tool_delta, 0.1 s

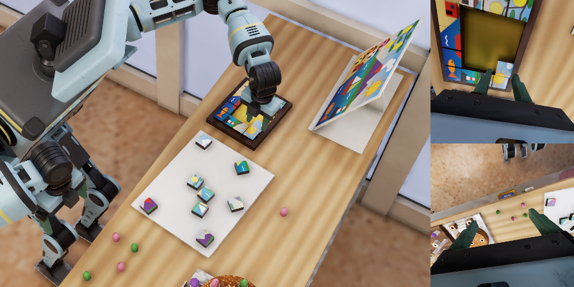R -290 1356 753, 0 100 0, 57 0 82, 110. L 200 1528 1169, -1 100 0, 80 1 -60, 43. Base. Camera 1579, 4 81 58, 100 -5 0

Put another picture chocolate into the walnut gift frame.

R500500500 L476483486500500518500 B500500500
